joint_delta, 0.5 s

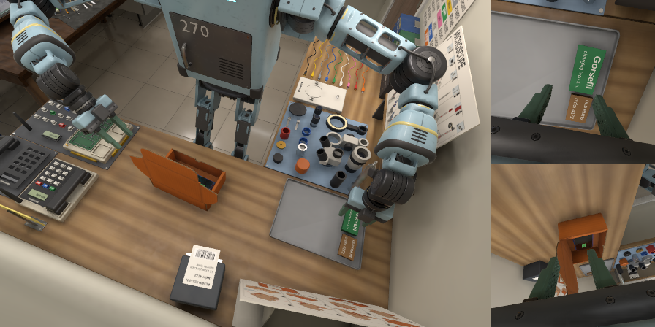R joints 87 53 -94 107 104 -48 -44, 432 -141 970, 4 62 -78, -100 6 0, 43. L joints 58 81 -69 84 87 -69 -2, 367 589 883, 0 -1 -100, 8 100 -1, 62. Torso joints 508. Base. Camera 761 335 1612, -52 -14 -85, -35 93 7

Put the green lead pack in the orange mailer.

L493486502448510508465497
